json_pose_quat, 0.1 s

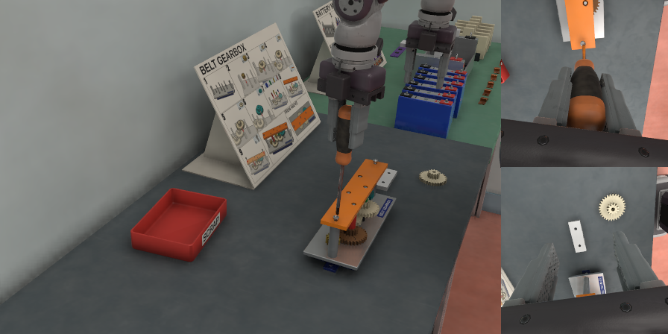R 346 -277 1081, 1 0 -100, -100 0 -1, 60. L 381 177 1120, 0 0 -100, -96 28 1, 30. Base. Camera 127 1055 1541, 38 -79 -47, -90 -45 2
{"right": {"position": [0.346, -0.277, 1.081], "rotation": [0.001, -0.705, 0.709, -0.004], "gripper": 0.060}, "left": {"position": [0.381, 0.177, 1.120], "rotation": [0.001, 0.600, -0.800, -0.003], "gripper": 0.030}, "base": [0.000, 0.000, 0.000]}

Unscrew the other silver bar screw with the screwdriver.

{"left": {"position": [0.381, 0.178, 1.120], "rotation": [0.005, 0.393, -0.920, -0.002], "gripper": 0.021}}
